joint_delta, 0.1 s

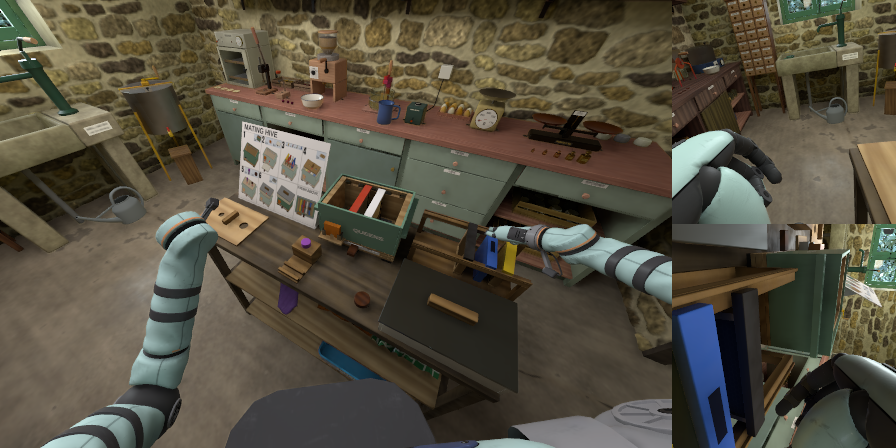R joints 18 82 -42 79 -40 19 51, 487 -553 1046, 60 -38 -70, 54 84 0, 19, tips 13 17 104, 13 62 105, 5 36 63. L joints 22 12 -6 116 18 -126 133, 496 300 1135, 57 -5 -82, -19 -98 -7, 23, tips 14 -14 91, 14 -64 91, 5 -36 62. Torso joints 430. Base. Head -6 45. Camera 74 -11 1565, 70 -8 -71, -11 -99 0

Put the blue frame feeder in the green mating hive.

R477494529478510530464499t500500500i500500500m500500499 L500501500499500501500501t500500500i499499501m500500500 B500500500
